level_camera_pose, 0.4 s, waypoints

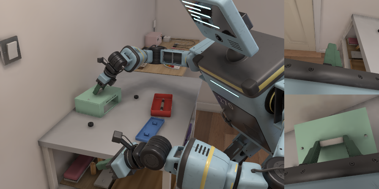R -224 585 1298, -51 82 25, 43 0 90, 59. L -127 559 673, -78 51 36, 42 0 91, 0. Base. Camera 683, 0 43 90, 100 0 0
R444646575449582525543500590059 L468640418422551536542500591000 B500500500

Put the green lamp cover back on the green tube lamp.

R444646574449582524543500590076
